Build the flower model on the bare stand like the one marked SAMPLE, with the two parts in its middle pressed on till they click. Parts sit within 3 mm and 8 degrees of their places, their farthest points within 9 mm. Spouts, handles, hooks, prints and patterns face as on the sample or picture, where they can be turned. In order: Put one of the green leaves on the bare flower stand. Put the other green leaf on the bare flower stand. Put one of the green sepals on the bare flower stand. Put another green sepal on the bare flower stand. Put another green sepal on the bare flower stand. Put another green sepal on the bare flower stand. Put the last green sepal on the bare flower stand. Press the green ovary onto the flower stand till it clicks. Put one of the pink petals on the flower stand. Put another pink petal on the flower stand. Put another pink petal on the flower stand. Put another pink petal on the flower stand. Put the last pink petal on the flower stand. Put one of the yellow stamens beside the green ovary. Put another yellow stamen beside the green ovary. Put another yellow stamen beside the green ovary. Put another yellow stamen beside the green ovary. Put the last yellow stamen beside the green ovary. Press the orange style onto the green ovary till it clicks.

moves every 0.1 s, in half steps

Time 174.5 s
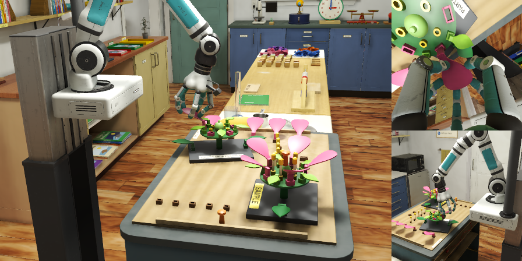C519 R492616641471595507408470523059t500464646i536489646m522531647r477531646l464488646e442480632

R498502498t500491501i506498501m504505500r497505500l494498500
R500502498t500491501i507497501m504506500r496505500l493498500
R502502496499500494500t500492500m504505500
R504500496497500486500t500497500
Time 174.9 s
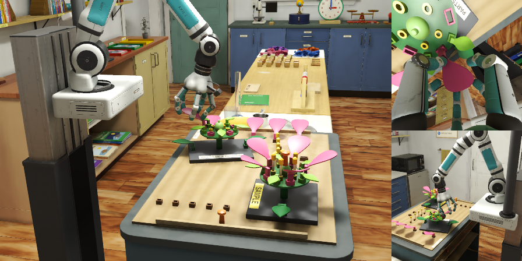C519 R493617641474596507407473524075t500454647i543486647m526537647r474536646l457486646e442480632

R502498496m501501500
hold
hold
hold
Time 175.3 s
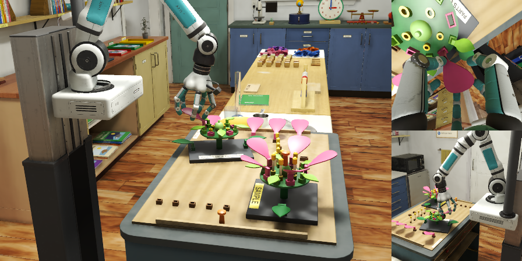C519 R493617640476597506406476524076t500454646i543486647m527537647r473537646l457486646e440480632

R498504498
R500510498500500498500
R500512498
R498512498
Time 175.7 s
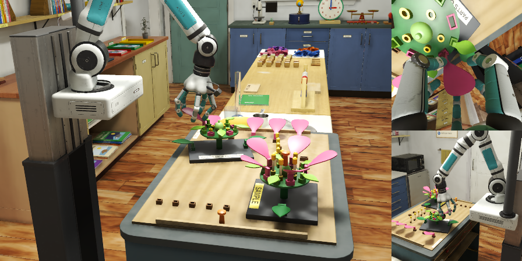C519 R494618640478597505406477524074t500456646i543486647m527537647r473537646l457486646e441480632

hold
hold
R494500501t500497501
R496494498
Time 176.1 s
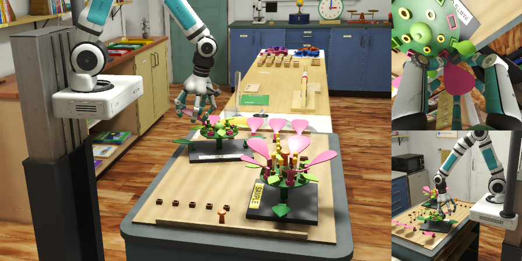C519 R494618640478597505406477524075t500455646i543486647m527537647r473537646l457486646e441480632

R496494498t500497501
Rt500499501
hold
Rt500501500
R498496498
R498484498
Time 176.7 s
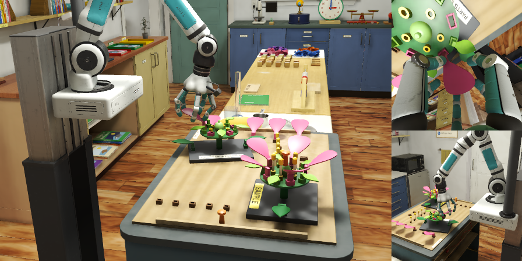C519 R493618640477597505406476524076t500454647i543486647m527537647r473537646l457486646e441480632

R496468500
R495444507500504500500
R494428515500510500500
R504438538500534500500
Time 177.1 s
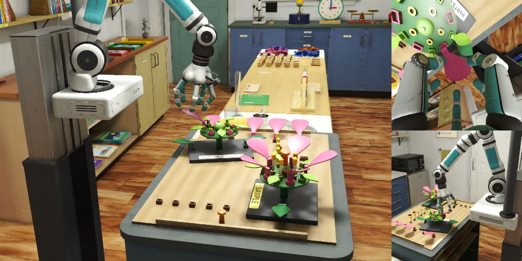C519 R493607642478597506407477527076t500454647i543486647m527537647r473537646l457486646e432477632

R519466560502560502500
R532506575502576502500
R541538578502584502500
R543554578502590502500
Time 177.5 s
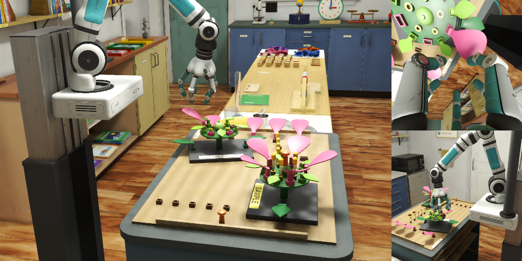C519 R499607658483597517433476570076t500454647i543486647m527537647r473537646l457486646e435478634

R541556578502590500500
R541556580502590498500
R539556578502588498500
R534562569502582498500
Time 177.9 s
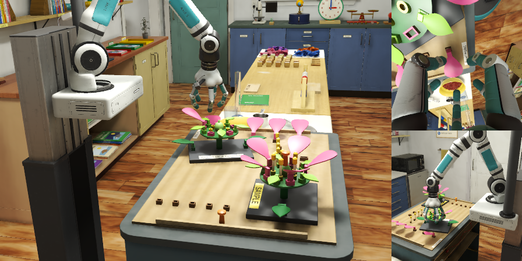C519 R509619675497597525491475596076t500454647i543486647m527537647r473537646l457486646e445483640

R524568554502568498500
R511562527502542498500
R501550506
R496538500
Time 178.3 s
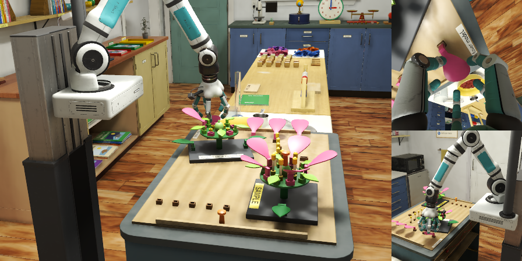C519 R513632683506597525523475594076t500454647i543486647m527537647r473537646l457486646e454488646

R496528502500500500500
R498514502
hold
hold
hold
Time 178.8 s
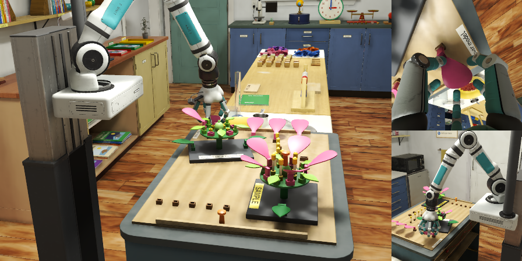C519 R512636684506597525523475594076t500454647i543486647m527537647r473537646l457486646e457490648

R498500498t500504500i496501500m498497500r502497500l503501500
R498502498t500508500i493502500m496494500r504495500l506502500
Rt500506500i495502500m494492500r506492500l509503500
Rt500506500i495502500m497496500r503496500l504501500
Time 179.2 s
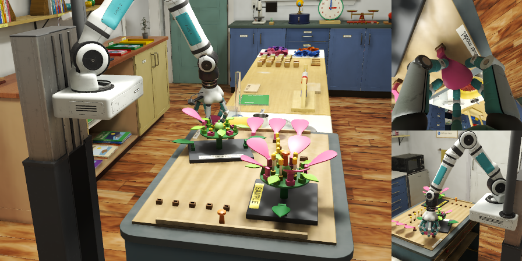C519 R512637684506597525523475594062t500461647i538488647m523532647r477531647l463488646e457491648

Rt500505500i495502500m497496500r503496500l504501500
R498498498t500502499i498501499m498498499r501498499l501500499
R498494498t500501499i497501499m498497499r502497499l503501499
R498490498r502498499
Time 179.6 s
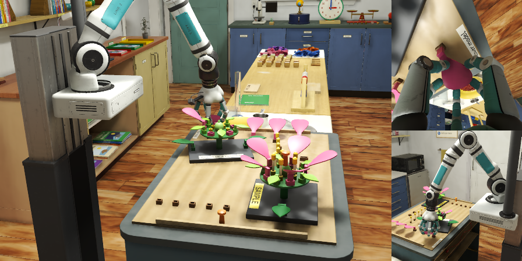C519 R513636684506597524523475594058t500464646i537488647m522530646r478530646l463488646e457490648

R498486500
R498484500i498501499l502501500
R498480500
R498474496
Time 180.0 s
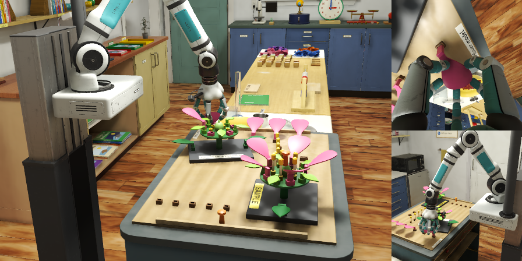C519 R513633684506597524523475594058t500464646i536488646m522530646r478530646l463488646e455489647

R499460488502498500500
R501444476502492500500
R503432453504484498500
R507424431504478498500
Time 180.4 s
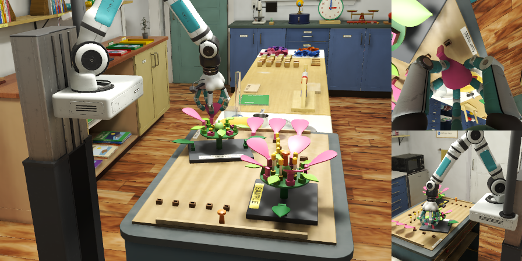C519 R514620677505596527515473595058t500464646i536488646m522530646r478530646l464488646e448484642

R507420419504474500500
R507426419504474500500
R507454433504478500500
R505484451504484500500
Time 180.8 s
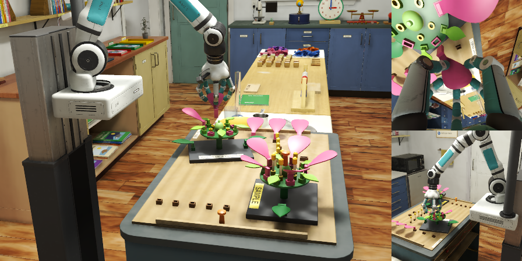C519 R515608661500595531498469595058t500464646i536488646m522530646r478530646l464488646e440480634

R503510474502490502500
R499520490
R498516498
hold
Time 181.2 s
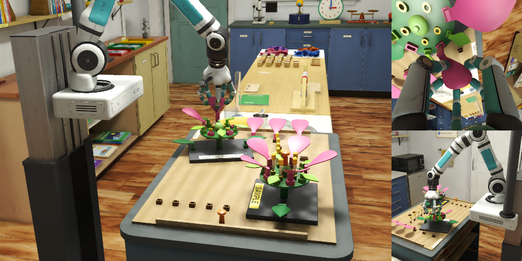C519 R516611659498595531496469595058t500464646i536488646m522530646r478530646l464488646e444481633

hold
hold
hold
R496498500498500496500
R496500502
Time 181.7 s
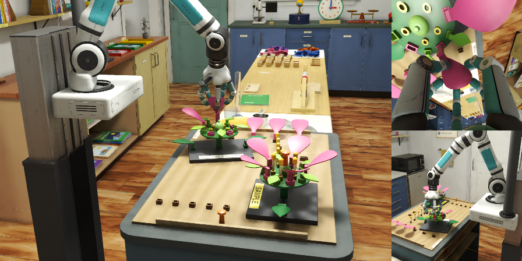C519 R516611659499595531495469595058t500464646i536488646m522530646r478530646l464488646e443481633

R496506500
R498510498500500498500
R498506498
hold
